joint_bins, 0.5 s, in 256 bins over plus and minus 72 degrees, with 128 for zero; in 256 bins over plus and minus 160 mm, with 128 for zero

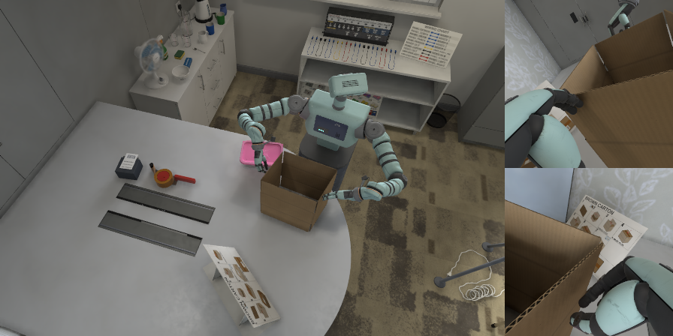R joints 62 63 -27 103 107 -91 83, 512 -190 1348, -2 49 -87, 100 3 0, 2, tips 12 29 104, 13 50 105, 5 37 63. L joints 64 54 -23 82 135 -99 19, 510 182 1356, -12 -35 -93, -56 80 -22, 81, tips 13 22 97, 18 -100 97, 3 -101 99. Torso joints 434. Base. Camera 1390 224 2758, -50 -28 -82, -47 88 -2

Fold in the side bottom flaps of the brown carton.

135 124 126 122 130 127 130 5 128 128 128 128 128 128 128 128 128 138 110 132 107 145 119 105 255 128 128 128 128 128 128 128 128 128 128 128 128 128
